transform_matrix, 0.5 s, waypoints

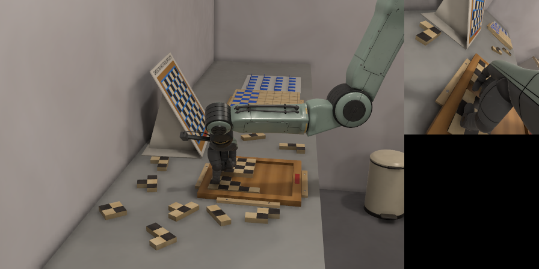R 512 219 21, -2 -1 -100, 51 -86 0, 19, tips 22 29 129, 23 83 130, 8 52 89, -13 48 79. Base. Camera -345 1291 660, 61 -71 -34, -76 -65 0
matrix: 0.858 0.514 -0.022 0.512 0.514 -0.858 -0.010 0.219 -0.024 -0.002 -1.000 0.021; gripper: 0.019; thumb: 0.022 0.029 0.129; index: 0.023 0.083 0.130; middle: 0.008 0.052 0.089; ring: -0.013 0.048 0.079
base: 0.000 0.000 0.000

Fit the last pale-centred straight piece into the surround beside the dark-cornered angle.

matrix: 0.862 0.507 -0.014 0.523 0.507 -0.862 -0.012 0.176 -0.019 0.003 -1.000 0.052; thumb: 0.022 0.029 0.128; index: 0.022 0.083 0.131; ring: -0.013 0.048 0.080
